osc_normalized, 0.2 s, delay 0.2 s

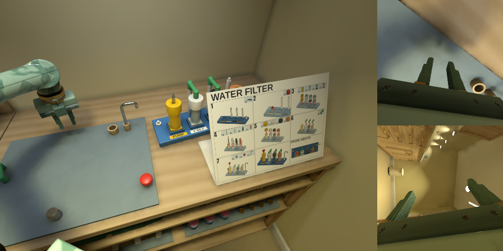R -188 -202 745, -79 54 29, 0 -47 88, 110. L 439 610 949, -1 15 -99, 84 -54 -9, 29. Base. Camera 132 29 1424, 66 23 -71, 33 -94 0

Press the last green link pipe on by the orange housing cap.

[0.000, 0.000, 0.000, 0.000, 0.000, 0.000, -1.00, 0.000, 0.000, 0.000, 0.000, 0.000, 0.000, 0.47, -0.201, -0.083, 0.001]
